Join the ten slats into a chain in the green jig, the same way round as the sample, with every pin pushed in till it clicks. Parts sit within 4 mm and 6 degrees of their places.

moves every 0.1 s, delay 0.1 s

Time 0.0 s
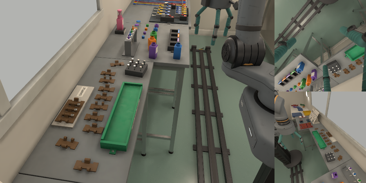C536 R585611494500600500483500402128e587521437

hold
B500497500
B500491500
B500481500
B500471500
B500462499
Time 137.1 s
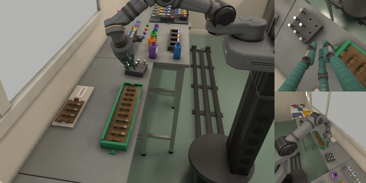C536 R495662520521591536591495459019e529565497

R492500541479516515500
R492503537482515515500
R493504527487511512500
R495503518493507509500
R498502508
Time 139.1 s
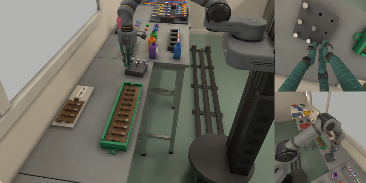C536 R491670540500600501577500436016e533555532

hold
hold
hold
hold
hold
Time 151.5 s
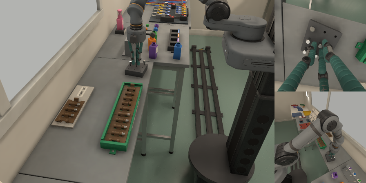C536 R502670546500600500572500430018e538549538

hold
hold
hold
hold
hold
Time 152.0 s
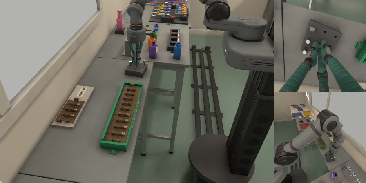C536 R502670546500600500572500430010e538549538

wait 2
R500492500
R500482500
R501471500
R501467498500499499500
R500475488502495494500
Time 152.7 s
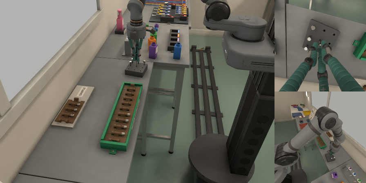C536 R502662546500600500572501430010e542545537

R500488477505491489500
R500499464511486484500
R501503456516481482500
R503504452521479483500
R504506453523479487500
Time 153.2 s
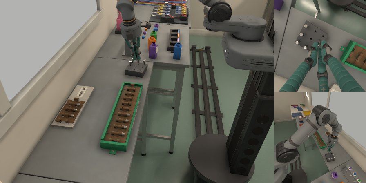C536 R503656532520597516584492446010e536549520

R504507454525478491500
R503507456525478495500
R503508457525477499500
R503509458524477503500
R503509458523476507500
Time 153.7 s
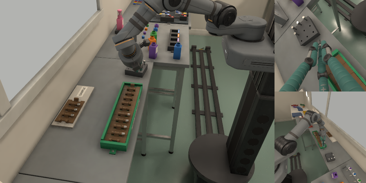C536 R505659507517575564598495480010e534567479

R503508459521475510500
R503508460518475513500
R504509461515475514500
R504509461512474516500
R505508461509473517500
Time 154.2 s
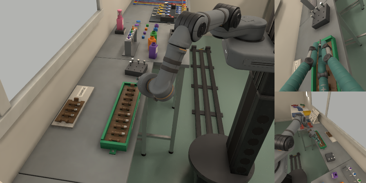C536 R507664485469543585595515527010e551583447

R506507461506472517500
R507507462504472517500
R508507464501472517500
R508508464498471516500
R507511466496471514500e533533500
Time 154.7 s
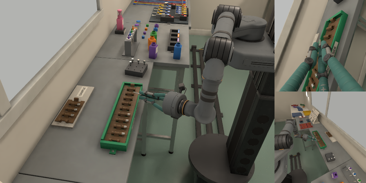C536 R510668464420516558559536572010e574599432

R506514470495473513500
R503516479496480509500
R500516487497488505500
R498510494498494502500
R499503499
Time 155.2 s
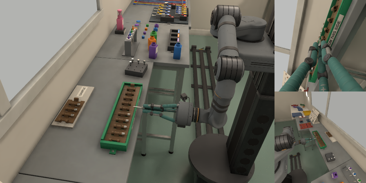C536 R513676450402500519517550585010e586617434

hold
hold
R497503502
R494506503
R492505503
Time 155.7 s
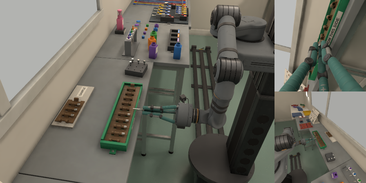C536 R512677449402500517515550585010e585618435

R493503502
R494501501
R495500501
R495500501
R495500501
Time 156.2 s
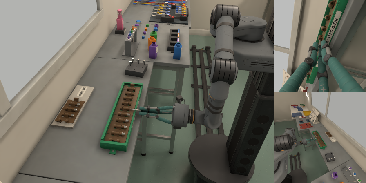C536 R509678451402500518515550585010e582619437

R494500500
R494500500
R495500501
R497500501
R498500501
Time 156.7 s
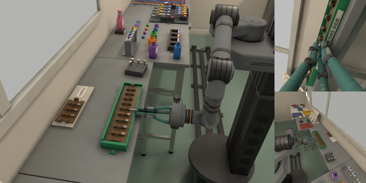C536 R506678451402500518515550585010e579619438

hold
hold
hold
R500500499500500500510
R500500499500500500509
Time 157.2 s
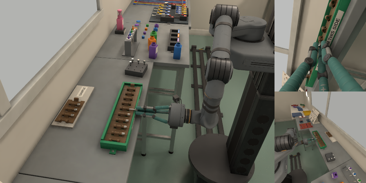C536 R505678451402500518515550585010e579619439

hold
hold
R503500500
R508500499
R509499499
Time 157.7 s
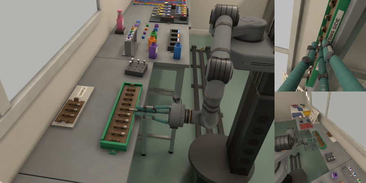C536 R505678451402500518515550585020e579620438

R507498501
R504496505
R502493509
R499493510
R497495507
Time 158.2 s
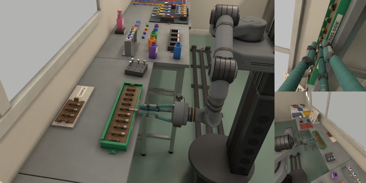C536 R509676453402500517515550585020e582618437

R494498504
R491500502
R489501503
R488501504
R486501504
